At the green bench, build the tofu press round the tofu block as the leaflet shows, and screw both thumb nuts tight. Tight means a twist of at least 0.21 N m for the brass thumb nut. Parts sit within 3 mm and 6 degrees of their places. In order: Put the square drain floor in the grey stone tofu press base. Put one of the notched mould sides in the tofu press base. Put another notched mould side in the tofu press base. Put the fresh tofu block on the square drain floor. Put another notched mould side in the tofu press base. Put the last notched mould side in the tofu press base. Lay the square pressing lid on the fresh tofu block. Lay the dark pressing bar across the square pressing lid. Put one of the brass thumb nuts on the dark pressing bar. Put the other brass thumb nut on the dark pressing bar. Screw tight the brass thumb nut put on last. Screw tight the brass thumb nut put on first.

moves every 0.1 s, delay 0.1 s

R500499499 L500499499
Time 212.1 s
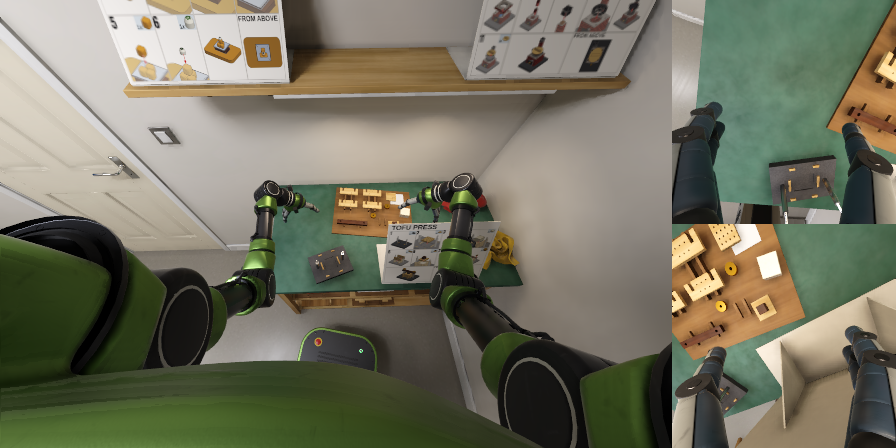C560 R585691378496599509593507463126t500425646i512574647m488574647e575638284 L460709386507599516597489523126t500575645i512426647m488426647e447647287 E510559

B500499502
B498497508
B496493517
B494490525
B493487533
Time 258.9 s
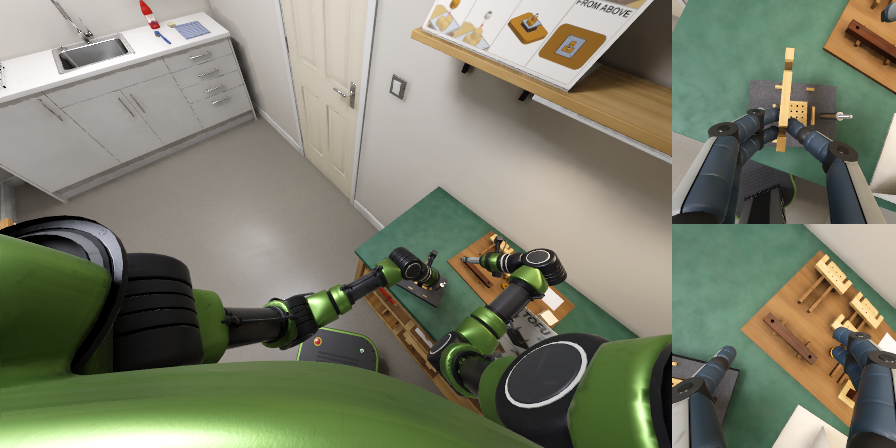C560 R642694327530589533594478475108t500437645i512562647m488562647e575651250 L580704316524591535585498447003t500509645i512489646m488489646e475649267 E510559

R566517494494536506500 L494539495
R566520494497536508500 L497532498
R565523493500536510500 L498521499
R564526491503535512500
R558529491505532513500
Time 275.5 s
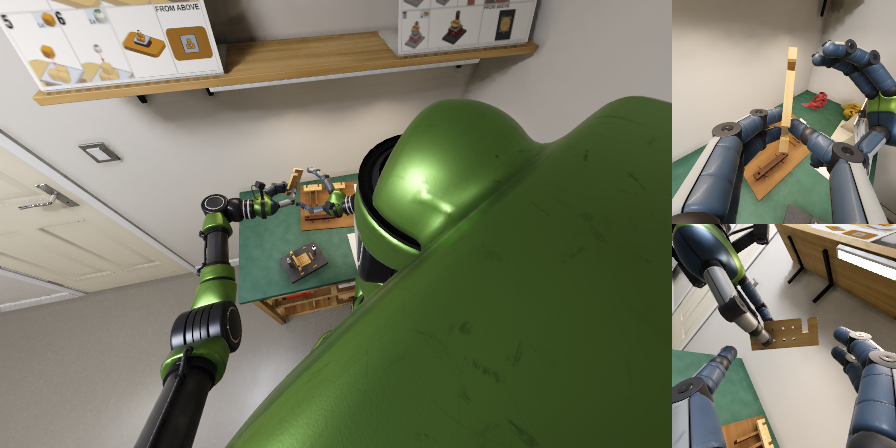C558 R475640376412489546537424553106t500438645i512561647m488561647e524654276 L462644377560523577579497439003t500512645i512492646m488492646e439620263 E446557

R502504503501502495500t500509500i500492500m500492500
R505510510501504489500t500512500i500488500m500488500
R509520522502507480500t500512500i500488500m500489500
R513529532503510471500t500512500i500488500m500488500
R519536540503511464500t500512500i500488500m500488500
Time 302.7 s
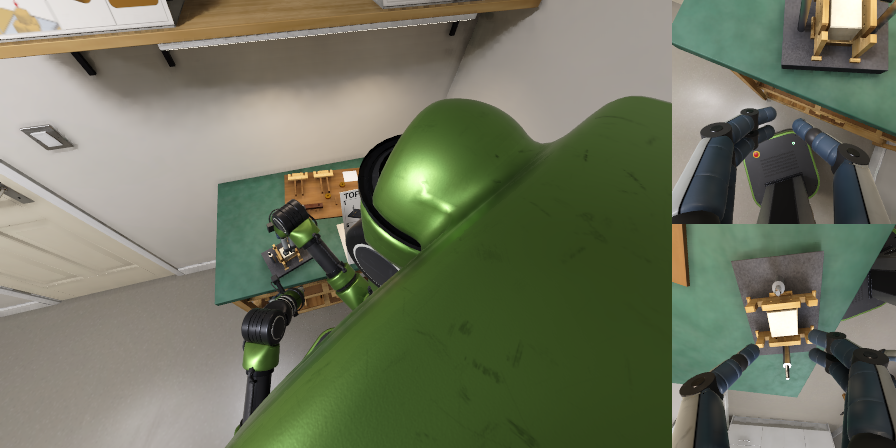C558 R453677344487599490556499417054t500464645i512534647m488535647e530654280 L460686299471589536584505555018t500518645i512483646m488483647e460654185 E446557

R495502507485526500500
R494503509482532501500
R493503511481536502500
R492503513481538504500
R490503514482539504500
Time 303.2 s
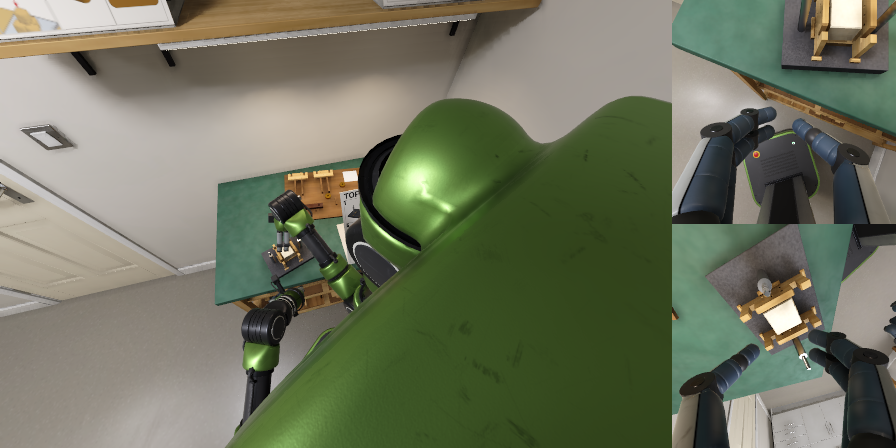C558 R450678347477594474516477404054t500464645i512534647m488535647e522654287 L461686299471589536584505555018t500518645i512483646m488483647e460654185 E446557

R489503515483540505500
R487502516484540505500
R487503517485541506500
R485502518486541506500
R484502518486541506500
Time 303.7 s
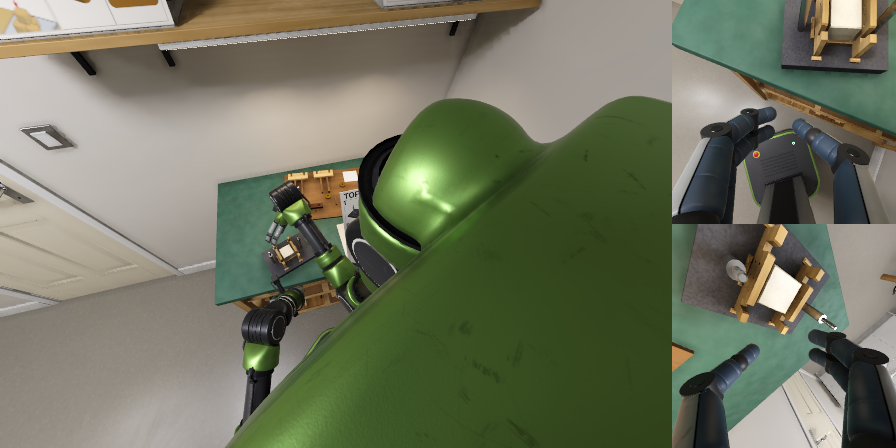C558 R445679353457585471471457415054t500464645i512534647m488535647e518654292 L461686299471589536584505555018t500518645i512483646m488483647e460654185 E446557

R482501519487541506500
R481501520487541506500
R479500521487541506500
R478500522487541506500
R477500522487541506500
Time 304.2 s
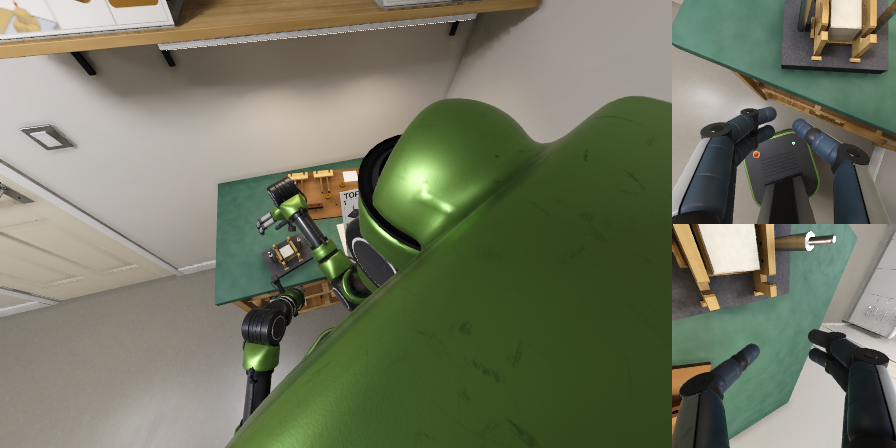C558 R437680361438577486436440452054t500464645i512534647m488535647e514653297 L461686299471589536584505555018t500518645i512483646m488483647e460654185 E446557

R476499523487541507500
R474498523486541507500
R473497524485541507500
R472497525484541506500
R471496526483540506500
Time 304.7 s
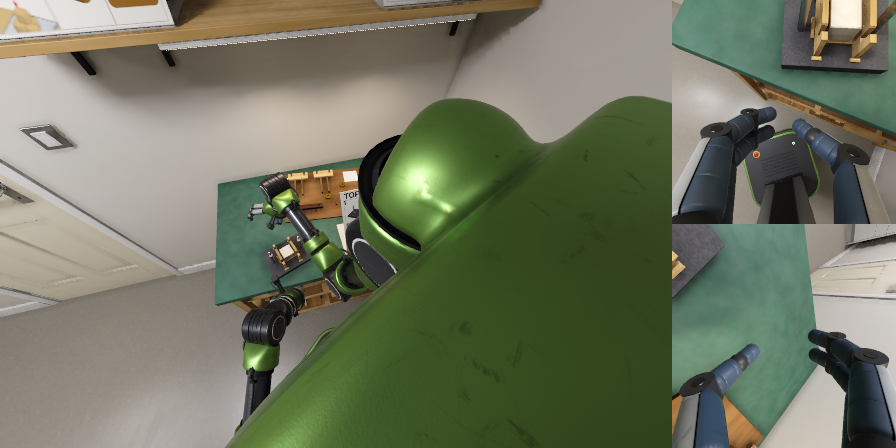C558 R425679372430570513430429510054t500464645i512534647m488535647e507650305 L461686299471589536584505555018t500518645i512483646m488483647e460654185 E446557

R469495526483539506500
R468494526481538506500
R467493527480538507500
R467492527478537507500
R467491528476536506500
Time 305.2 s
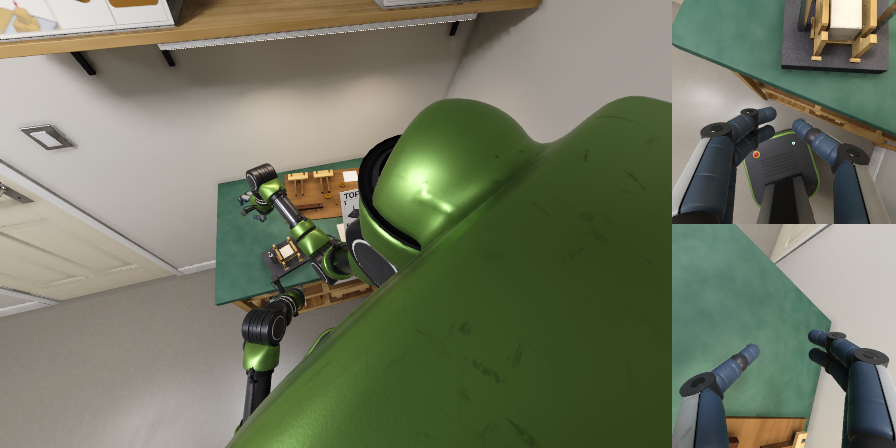C558 R412678383436571530455434560054t500464645i512534647m488535647e497645315 L461686299471589536584505555018t500518645i512483646m488483647e461654184 E446557

R466490527473534506500
R466488527471532506500
R466487526469529506500
R467485525467526506500
R469485522467521506500
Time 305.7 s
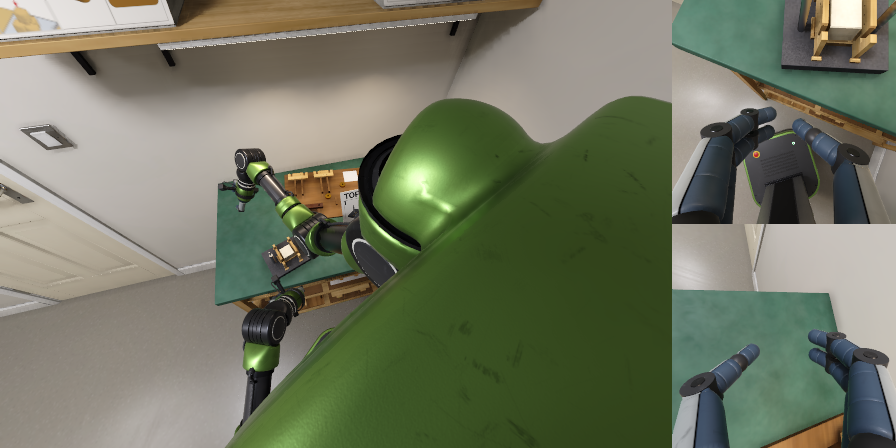C558 R398674394444579526494464593054t500464645i512534647m488535647e485631331 L461686299471589536584505555018t500518645i512483646m488483647e461654184 E446557

R472485519468517506500
R479487514474512505500
R486489509481508504500
R493493504489505503500
hold
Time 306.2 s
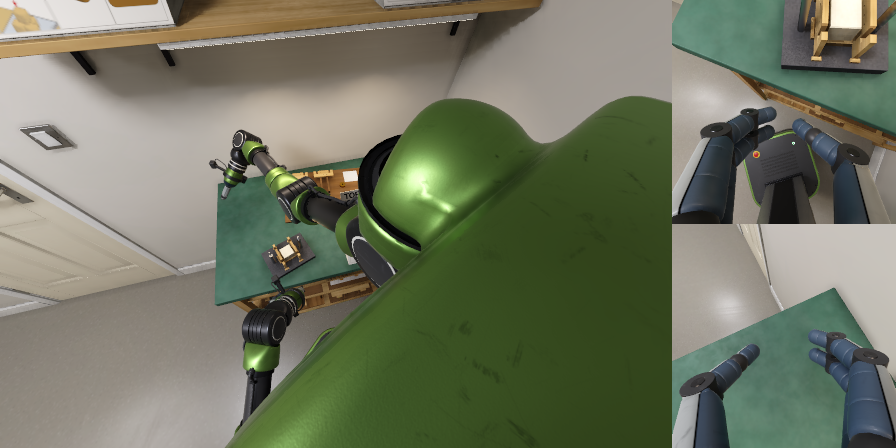C558 R389670400443581508512498599054t500464645i512535647m488535647e477614345 L461686298471589536584505555018t500518645i512483646m488483647e461654184 E446557

R499498499498501501500
hold
hold
hold
R501499498
B503503500
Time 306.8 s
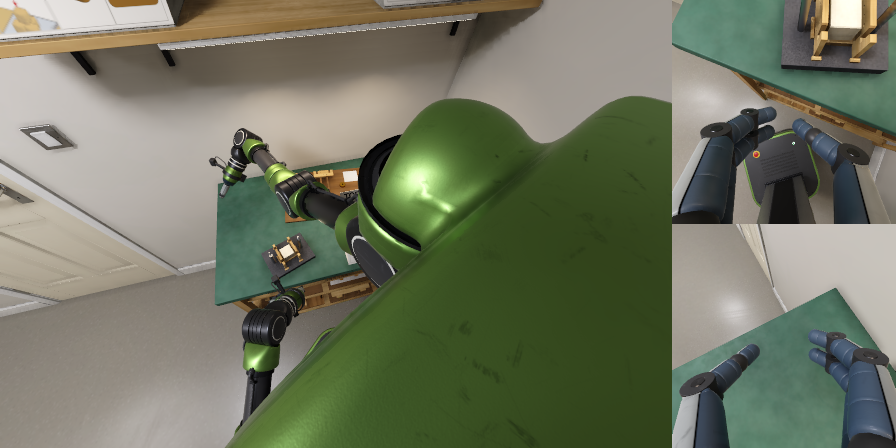C558 R389669400442581507513500599054t500464645i512535647m488535647e477613346 L461686298471589536584505555018t500518645i512483646m488483647e461654184 E446557

B511513500
B520525500
B526532500
B525530500
B517520500
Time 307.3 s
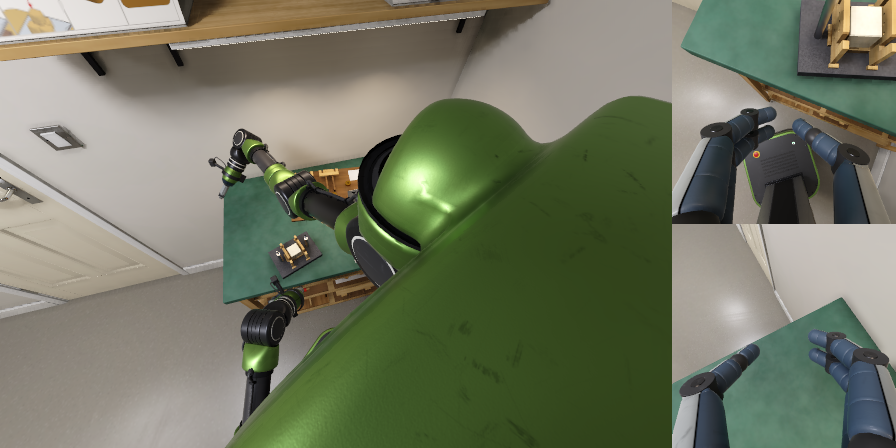C558 R388669399442581507512500599054t500464645i512535647m488535647e474613345 L460686298471589536583505555018t500518645i512483646m488483647e458654183 E446557

hold
hold
hold
hold
hold
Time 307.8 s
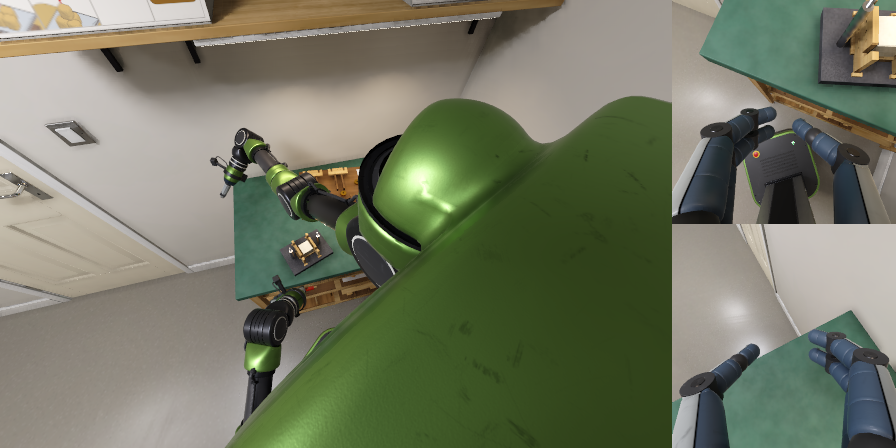C558 R389669400442581507513500599054t500464645i512535647m488535647e475613345 L460685298471589536584505555018t500518645i512483646m488483647e459654183 E446557

hold
hold
hold
hold
hold
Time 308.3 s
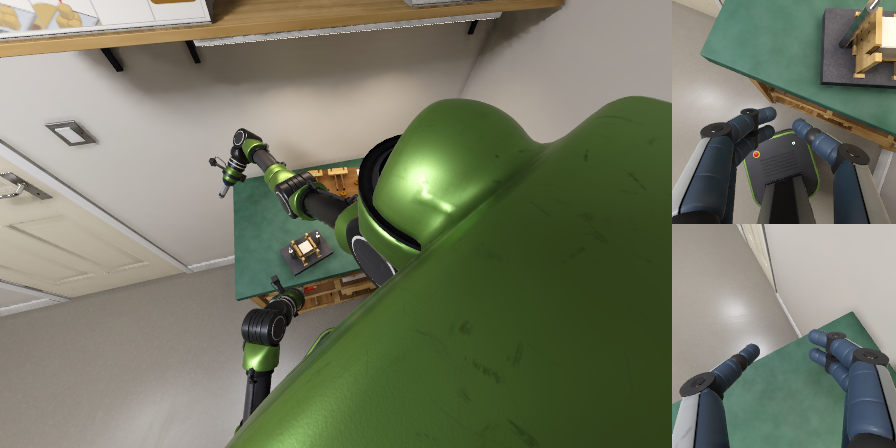C558 R389669400442581507513500599054t500464645i512535647m488535647e478613346 L461686299472589536584504555018t500518645i512483646m488483647e461654184 E446557

hold
hold
hold
R507500502501503499500t500497500i500504500m500503500
R517501507503508498500t500488500i500512500m500511500
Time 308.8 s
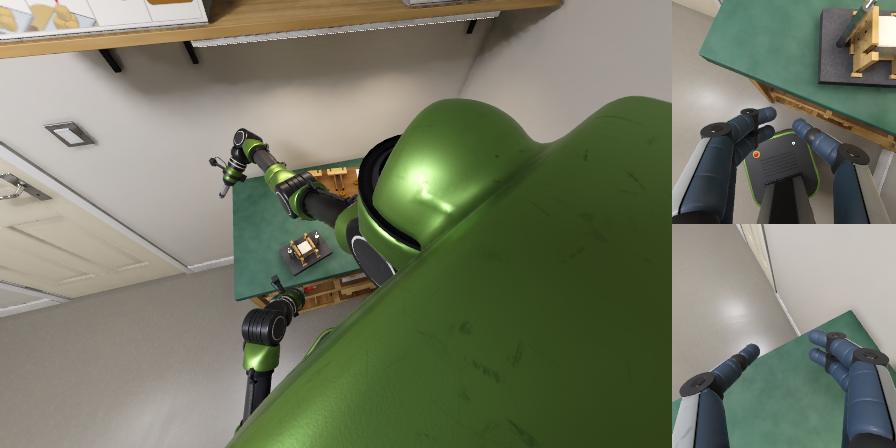C558 R389669400442581507513500599054t500464645i512535647m488535647e477613345 L461686299471589536584505555018t500518645i512483646m488483647e461654184 E446557

R532504516504516497500t500480500i500520500m500519500
R544507523506522496500t500477500i500523500m500523500
R555509530505527495500
R560510533504530495500
R562510535503531496500
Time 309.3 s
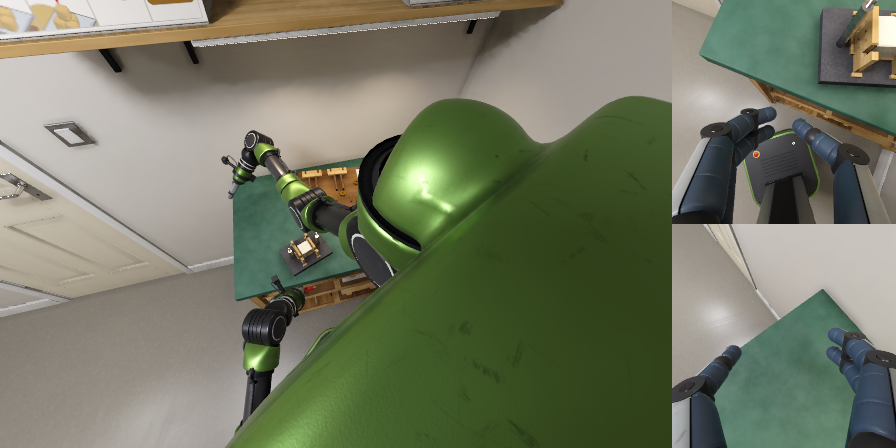C558 R401672407449583523533494594100t500441646i512558647m488558647e485625340 L461686298471589536584505555018t500518645i512483646m488483647e461654184 E446557

R562511535501532497500
R563511536499531497500t500499500
R563511536497531498500m500501500
R564511537496530498500
R563510537494530499500
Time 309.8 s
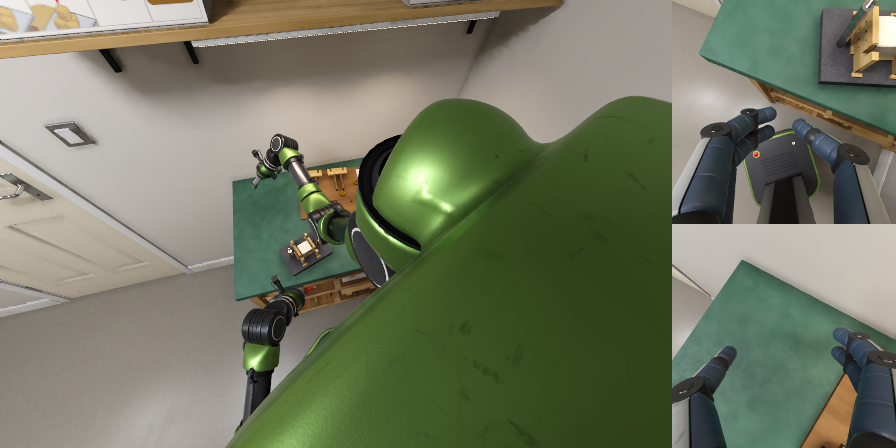C558 R429677425469585542572492569107t500437646i512561647m488561647e499634337 L461686299471589536584505555018t500518645i512483646m488483647e461654184 E446557

R563510537493529499500
R563510537491528500500
R563510537489528500500
R562511537488527500500
R556514533488524500500
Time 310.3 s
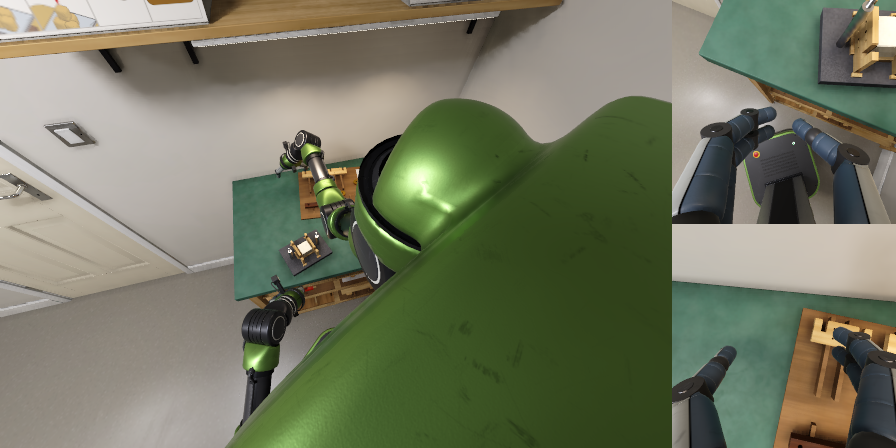C558 R451681439485590541592497540107t500437646i512561647m488561647e505632341 L461686299471589536584505555018t500518645i512483646m488483647e460654184 E446557

R546517527490519500500
R531518518493513500500
R518516509496507499500
R508511503
hold
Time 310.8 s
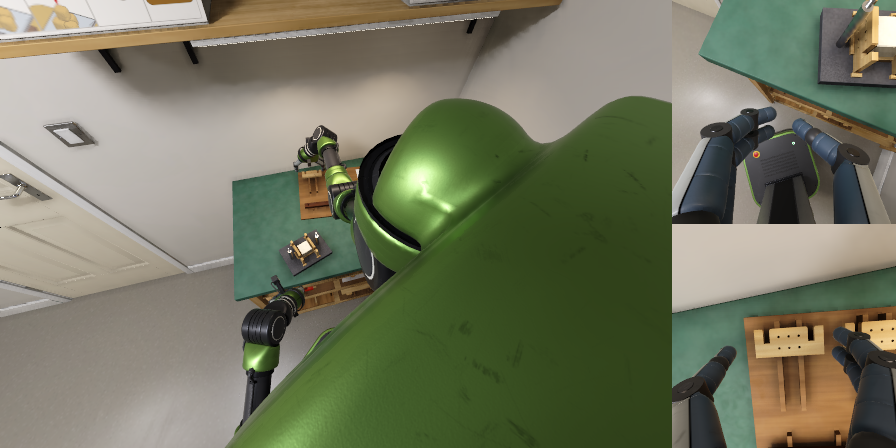C558 R469689450495595531599500516107t500437646i512561647m488562647e509623352 L461686298471589536584505555018t500518645i512483646m488483647e460654184 E446557

hold
hold
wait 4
R499498498
hold
hold
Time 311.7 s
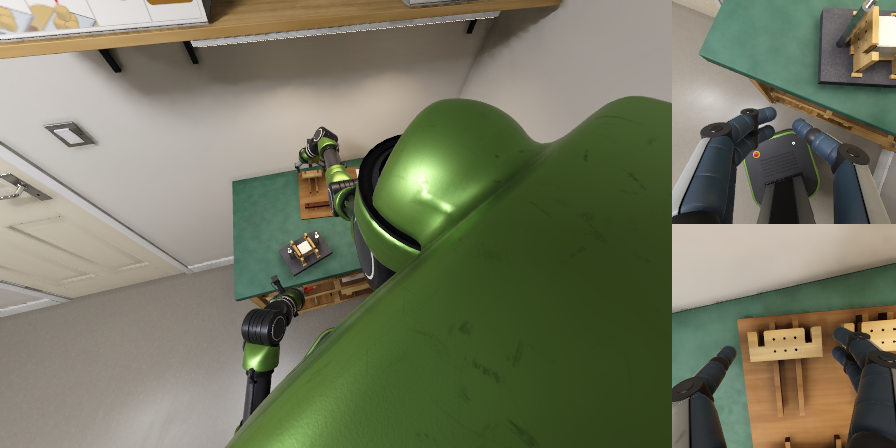C558 R469690450496595531599500516107t500437646i512561647m488561647e509623352 L461686298471589536584505555018t500518645i512483646m488483647e460654184 E446557

R500498499
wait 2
R501499499
R502501499500500501500
R503503499
R502504499
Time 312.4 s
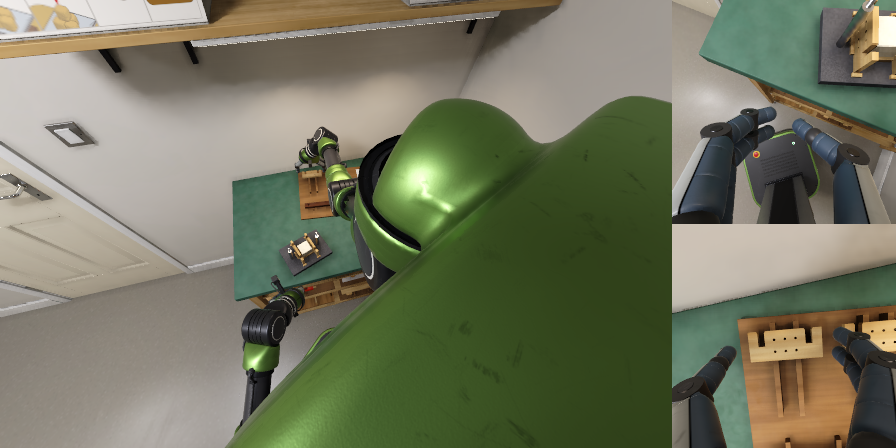C558 R469691450495595531599500516107t500437646i512561647m488562647e509623353 L461686298471589536584505555018t500518645i512483646m488483647e460654184 E446557

R501505499
R500506498
R500506498
R500507498
R500506498
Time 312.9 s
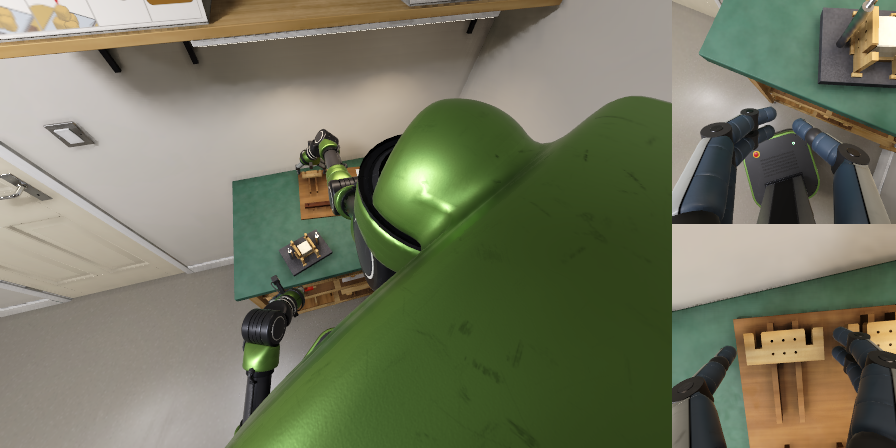C558 R469693450495595531599500515107t500437646i512561647m488562647e509622353 L461686298471589536584505555018t500518645i512483646m488483647e460654184 E446557

R500506499
R501507498
R501506499
R501505498
R500502499
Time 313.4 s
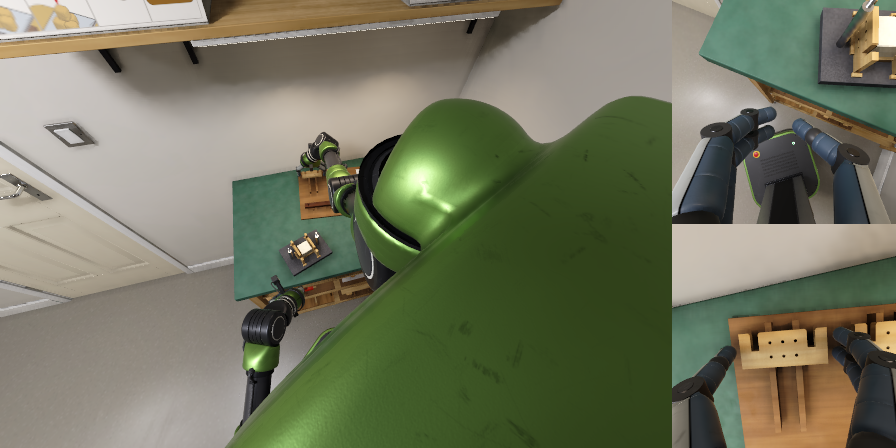C558 R469697450495595531599500516107t500437646i512561647m488562647e509621354 L461686298471589536584505555018t500518645i512483646m488483647e460654184 E446557

hold
hold
hold
Rt500504500i500497500m500497500 Lt500501500i500499500m500499499
Rt500505500i500496500m500496500
Rt500505500m500496500 Lm500499500
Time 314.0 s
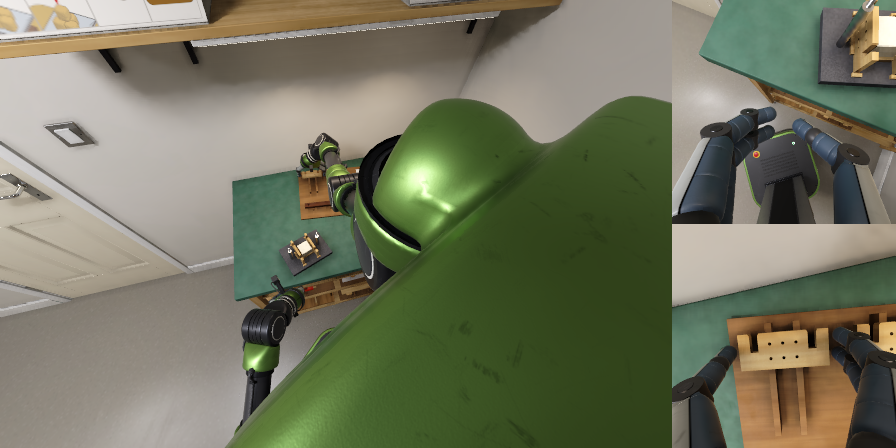C558 R469697450495595531599500516102t500440646i512559647m488559647e508620355 L461686298471589536584505555019t500519645i512483646m488483646e460654184 E446557

Rt500505500i500496500m500496500
Rt500505500i500496500m500496500
Rt500505500i500496500m500496500
Rt500501500i500496500m500495500
Rt500502500i500499500m500499500
Rt500507501i500496501m500496501
Rt500513501i500493501m500493501
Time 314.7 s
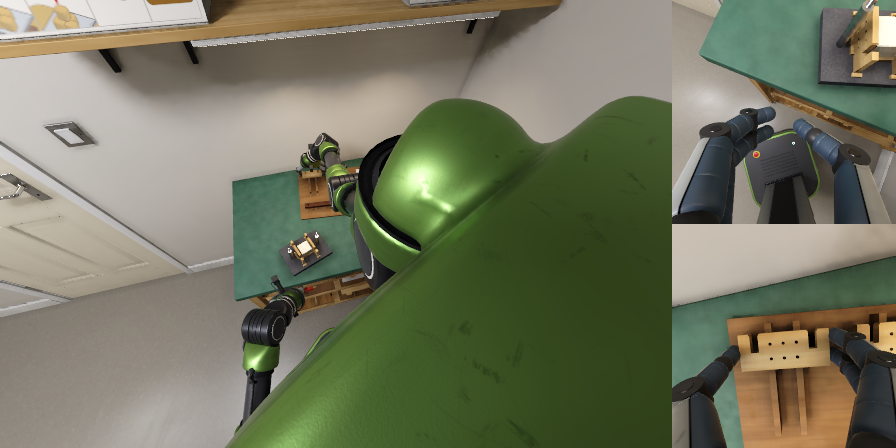C558 R469697450495595531599500516094t500444645i512555647m488555647e508620355 L461686298471589536584505555020t500519645i512482647m488482647e460654184 E446557

R500497498t500513501i500491501m500491501 L500499500
R500492498t500512500i500490500 L498495504502500497500
R500486498500501500500m500490500 L494490512505500494500
R500477494501502501500 L489483526510500489500
R498471488503503502500 L485478539515500485500
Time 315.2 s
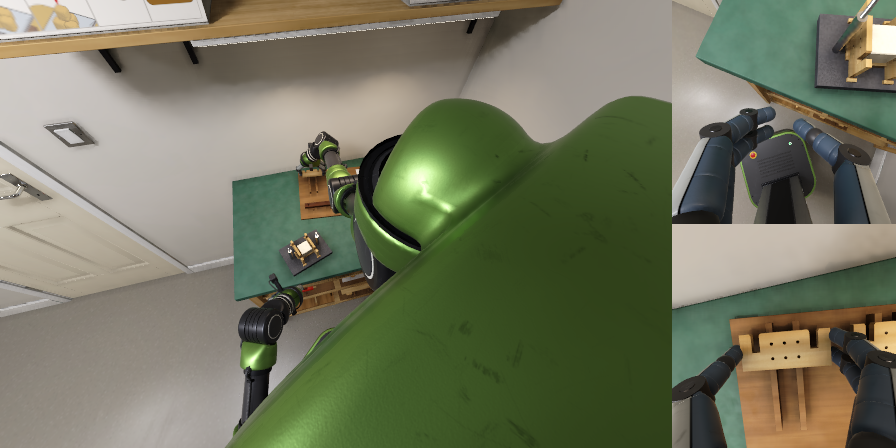C558 R469694450495595531599501515091t500447645i512555647m488555647e509622353 L459683302476589540584498555020t500519645i512482647m488482647e461654186 E446557

R496472474505506504500 L483477552519500482500
R493475461507508507500 L483479559521500480500
R491479446508511510500 L485482564523500480500
R489479437509513513500 L488485566524500481500
R488479430507514516500 L491486567525499482500
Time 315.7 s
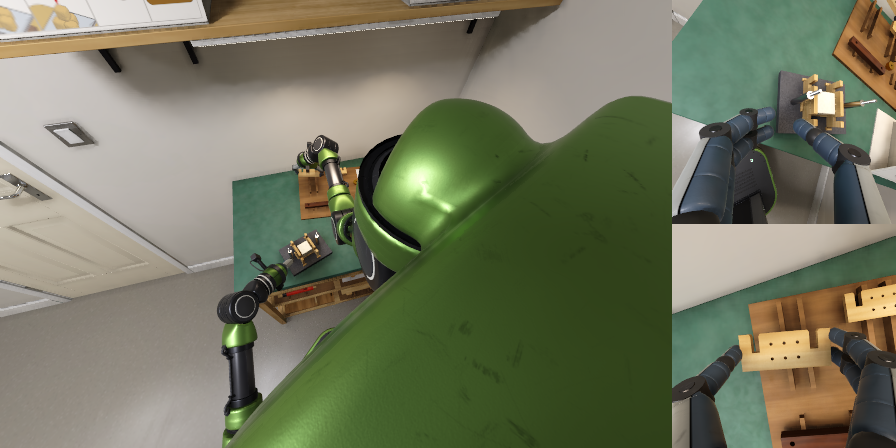C558 R467685438491592539600508506091t500447645i512555646m488555646e511637337 L454676323496579561580466550020t500519645i512482647m488482647e460654196 E446557

R486478427504513518500 L493486567525499483500
R486477427499512519500 L496485567525499483500
R486477428495510520500 L497484566525500484500
R486477429489508521500 L499483564524500484500
R486477430485506522500 L501482560523500486500
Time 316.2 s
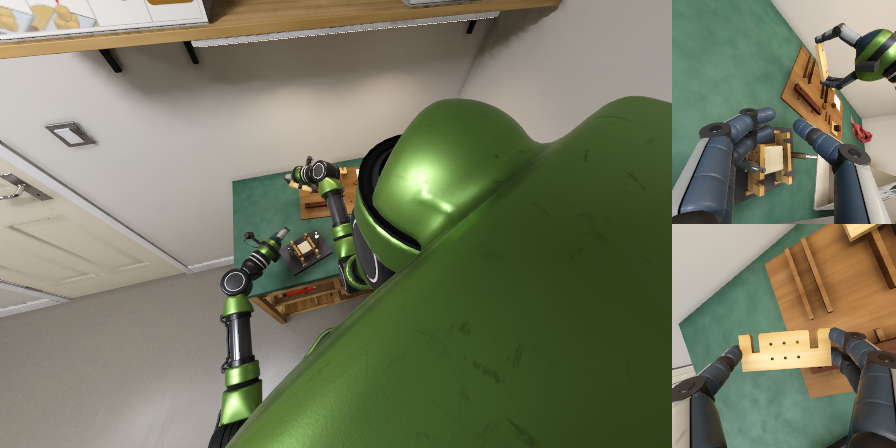C558 R461675408474587541593534487091t500447645i512555646m488555646e519652302 L452669354513550585566431530020t500519645i512482647m488482647e455651217 E446557

R486477431480505522500 L502484548519500488500
R486478434477504521500 L502487534515500491500
R489482445478502517500 L501491519
R492486459482501513500
R495492476489500508500
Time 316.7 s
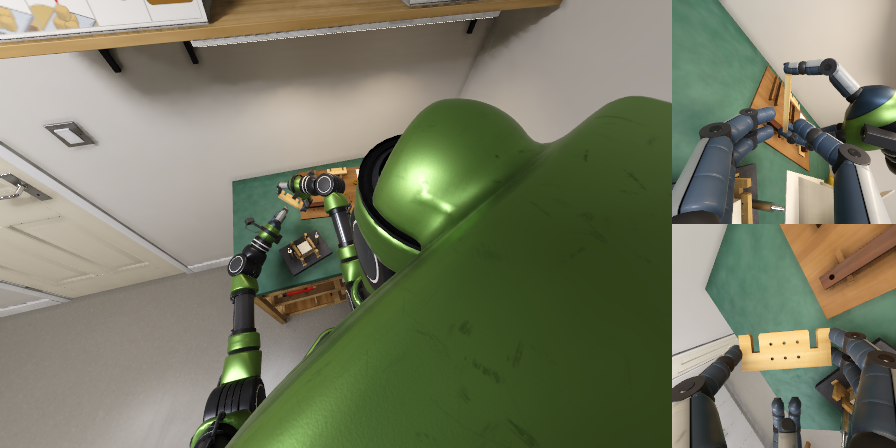C558 R456668383453586519581551471091t500447645i512555646m488555646e523654289 L452664368518531593558420516020t500519645i512482647m488482647e452647230 E446557

L501499500501499500500
R499498495
hold
hold
hold
hold
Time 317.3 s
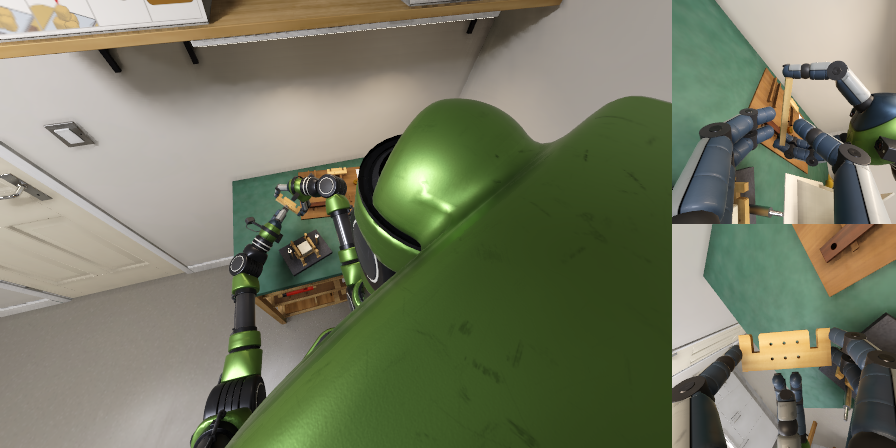C558 R456667381450585515579552468091t500447645i512555646m488555646e523654288 L452664369517531594558420516020t500519645i512482647m488482647e452646231 E446557

hold
R500500498 L500498498500501500500
hold
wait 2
L502500501
L503502504
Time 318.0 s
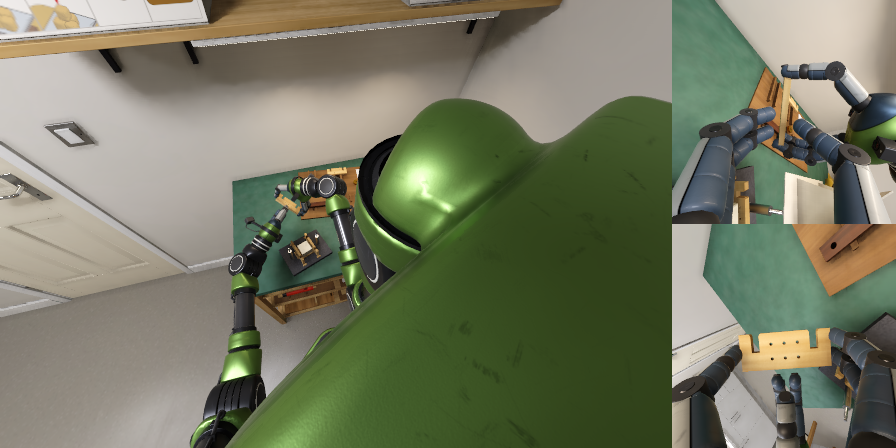C558 R455667380450585515579552468091t500447645i512555646m488555646e523654288 L452664368518531593558420515020t500519645i512482647m488482647e452646231 E446557

L505504510501499500500
R501499499 L505506514
L505506515
L504504513
L503503508
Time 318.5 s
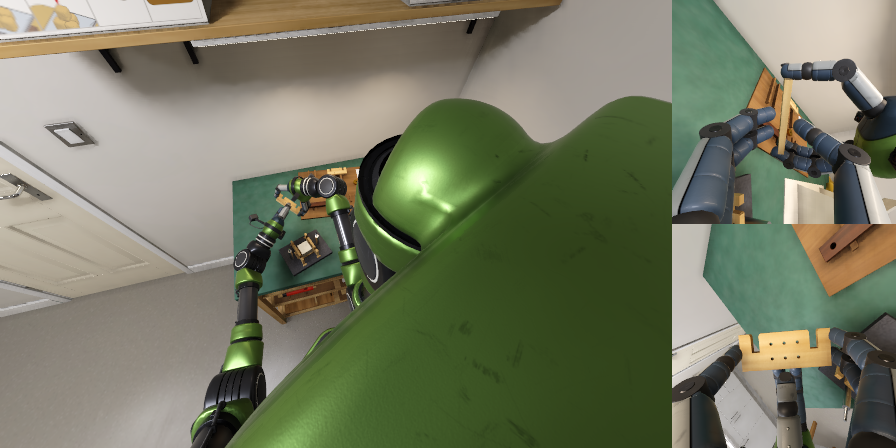C558 R456667380450585515579552468091t500447645i512555646m488555646e523654288 L454666374517530594557420515020t500519645i512482647m488482647e452644236 E446557

hold
hold
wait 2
Lt500496500i500505500m500505500
hold
Lt500496500i500505500m500505500
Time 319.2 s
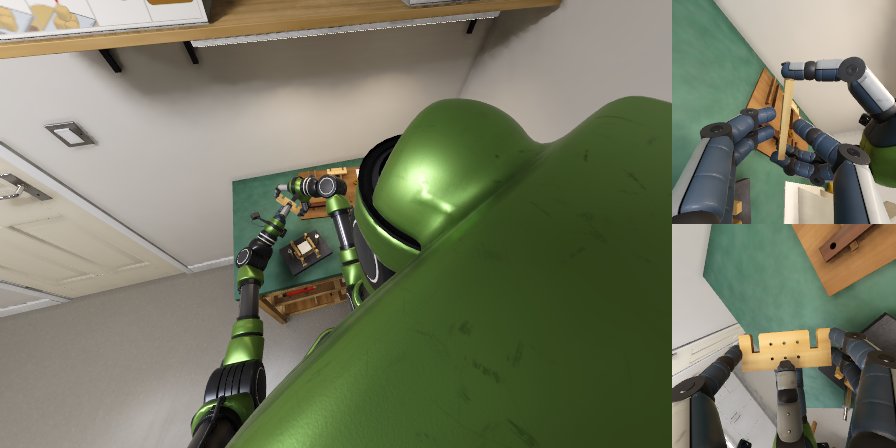C558 R456667380450585515579552468091t500447645i512555646m488555646e523654288 L454667375517530594557420515014t500516645i512485647m488485647e452643238 E446557

Lt500496500i500505500m500505500
Lt500496500i500505500m500505500
Lt500496500i500505500m500505500
Lt500498500i500505500m500505500
Li500502499m500502499
Lt500494497i500505497m500505497
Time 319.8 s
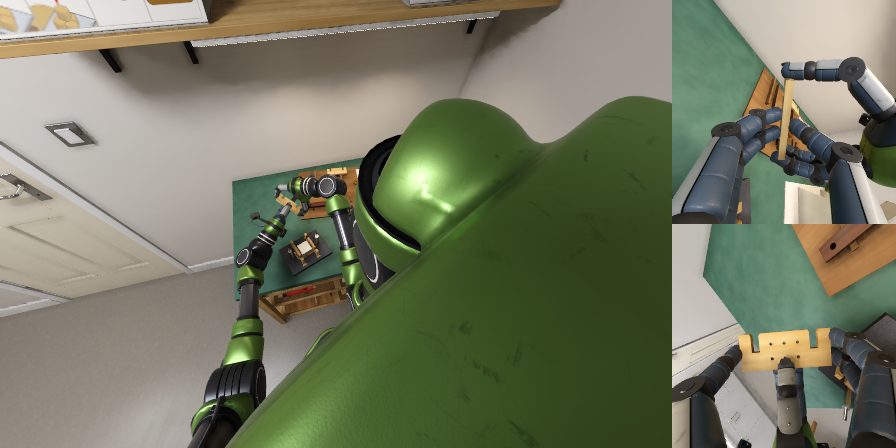C558 R456667381450585515579552468091t500447645i512555646m488555646e523654288 L454667375517530594558420515005t500513646i512491647m488491647e452643238 E446557

Lt500489495i500508496m500508496
Lt500487494i500510496m500509496
Lm500509496
Lt500489495
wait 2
Rt500506501i500495501m500495501
Rt500501500i500500501m500500501
Rt500498500i500502500m500502500
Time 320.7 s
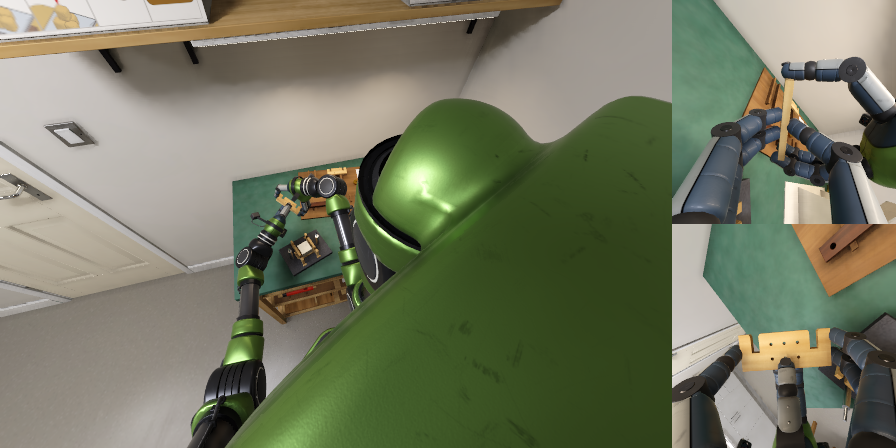C558 R456667380450585515579552468092t500446645i512555647m488555647e523654288 L454667375517530594558420515003t500511645i512491647m488491646e452643238 E446557

Rt500497500i500502500m500502500
Rt500496500i500503500m500503500
Rt500492500i500506500m500506500
Rt500494500i500504500m500504500
hold
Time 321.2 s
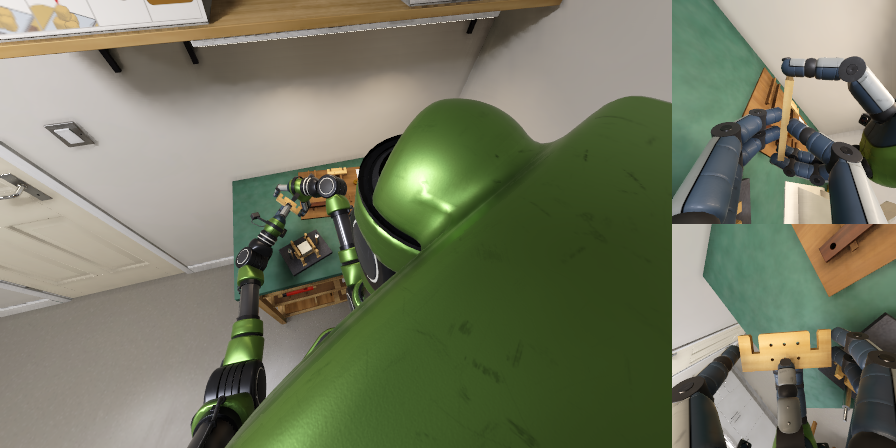C558 R456667380450585515579552468104t500440646i512561647m488560647e523654288 L454667375517530594558420515003t500511644i512491647m488491646e452643238 E446557

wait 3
L500498499
R502496498
R504492497
R510484497
R518475497
R528469501 L500499498500500504500
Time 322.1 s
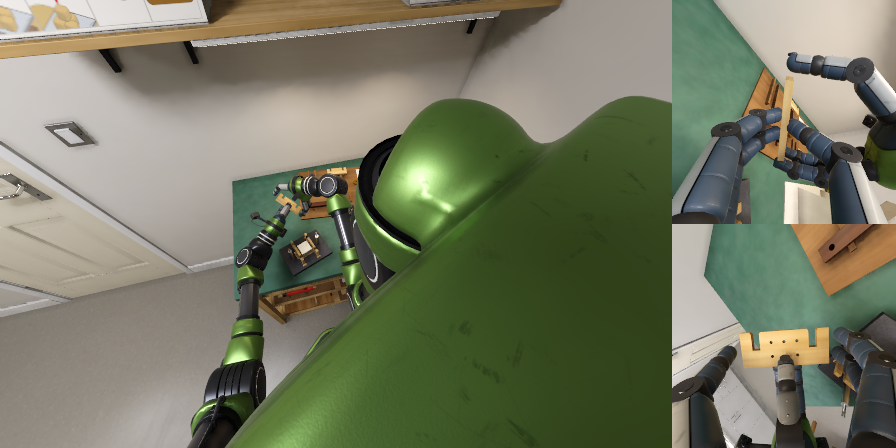C558 R457665380450585515579552468107t500438646i512561647m488561647e523654288 L454667375517530594558420515003t500511644i512491647m488491646e452643238 E446557

R538467508 L500500497500500510500
R540472512 L501502495501501520500
R534479512 L502503493501501530500
R524487509 L502504491503502539500
L502504490504504545500
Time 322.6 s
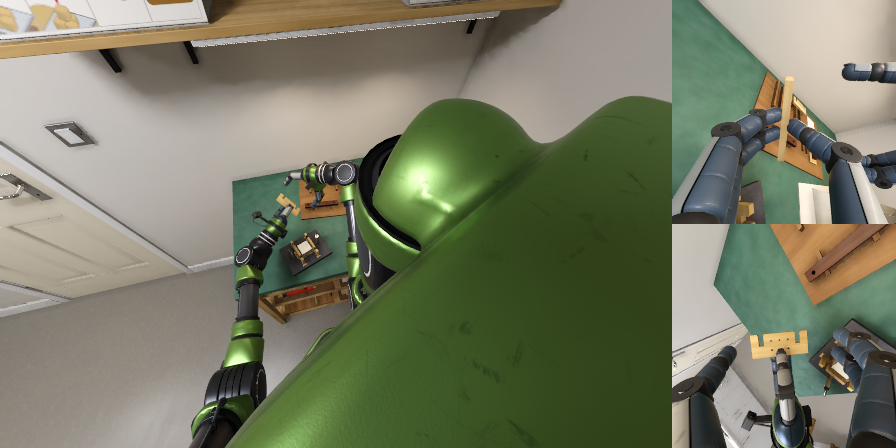C558 R471654384450585515579552468107t500438646i512561647m488561647e523654294 L454668374511533594574435514003t500511644i512491647m488491646e452644235 E446557

L502503489506507547500
L502503489507510547500
L502502490508512546500
L502502491509515546500t500490496i500511495
L502502492510517545500
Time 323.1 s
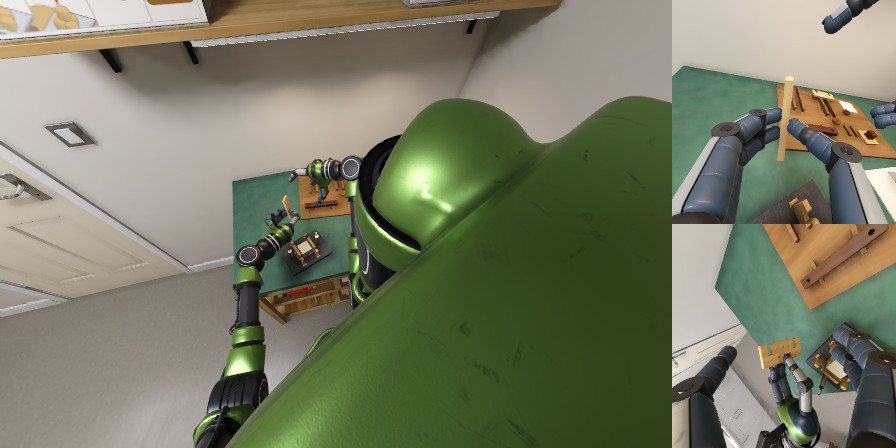C558 R473652385450585515579552468107t500438646i512561647m488561647e523654295 L455669371501528596600492501003t500511644i512491647m488491646e453646232 E446557

L502502492510520544500
L503502492511522542500
L503501492511524541500
L503500492511526540500
L503500493512527539500
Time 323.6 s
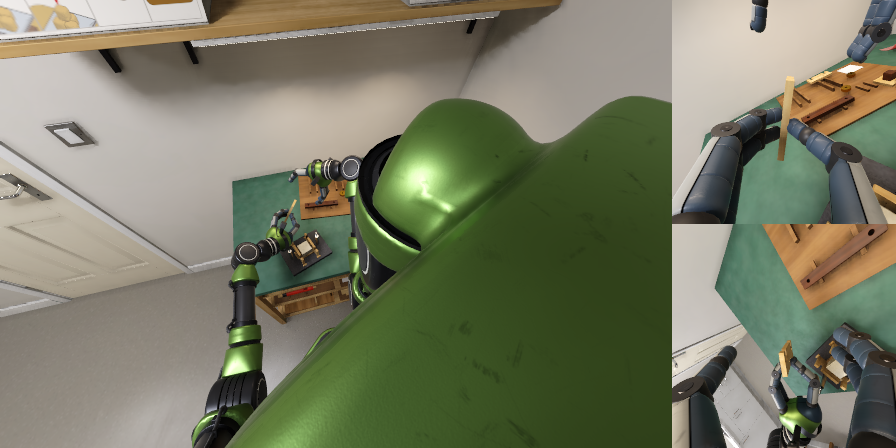C558 R473653385450585515579552468107t500438646i512561647m488561647e523654295 L456670368515518597583551478003t500511644i512491646m488491646e452645234 E446557

L503500493512529538500
L503500493512530536500
L503499494512531536500
L503499494512532535500
L503498494512534534500
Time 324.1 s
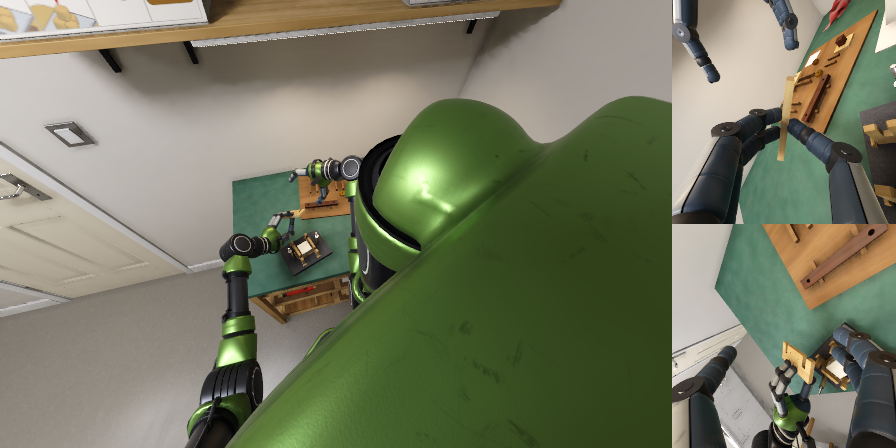C558 R473653385450585515579552468107t500438646i512561647m488561647e523654295 L458670366544518588533588465003t500511644i512491646m488491646e449642240 E446557

L503499494511535533500
L503498494511535532500
L504498494510536532500
L505497494510536532500
L505498494510537532500
